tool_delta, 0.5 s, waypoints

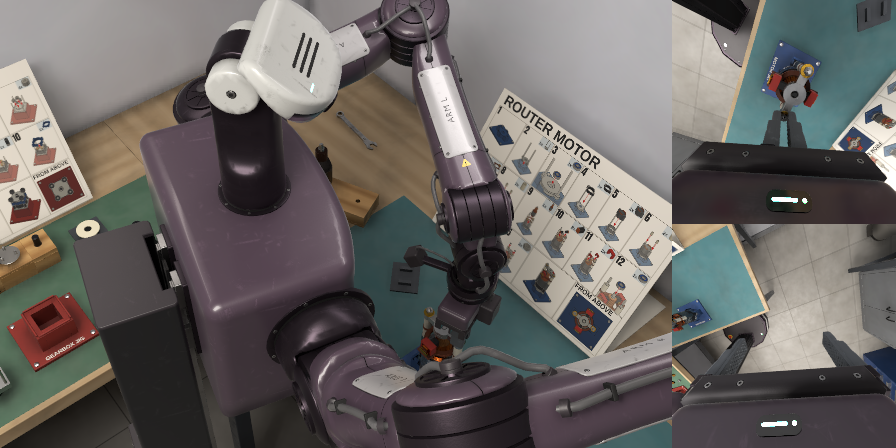R 387 811 319, 0 100 0, 39 0 -92, 110. L 188 1086 723, 0 100 0, 53 0 85, 9. Base. Camera 1269, 0 75 66, 100 0 0

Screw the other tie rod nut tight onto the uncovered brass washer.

R500500500 L501500501500500630491 B500500500
